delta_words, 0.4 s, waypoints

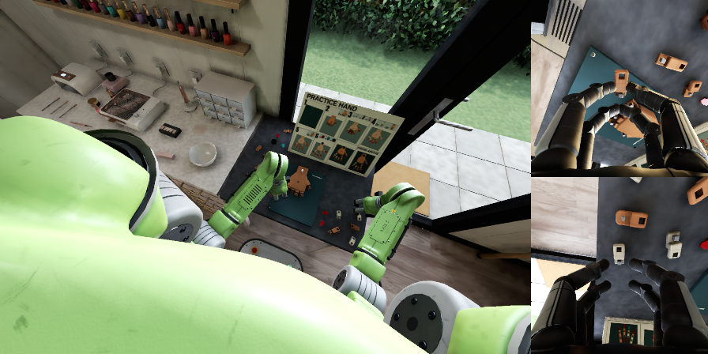R 422 752 213, 3 99 13, -98 0 20, 26, tips 19 -21 146, 18 21 146, -18 21 147, -18 -21 147. L 61 738 289, 13 99 2, -19 0 98, 12, tips 18 16 146, 18 -12 146, -18 -4 145, -18 5 145. Base. Camera 801, 0 90 45, 100 0 0

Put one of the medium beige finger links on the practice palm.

R right 0 tipaway 0 open 1t500500500i500500500m500500500r500500500 L right 98 up 4 away 3 tipnear 1 cw 48 close 12t500478490i500531483m500529482r500472481 B500500500
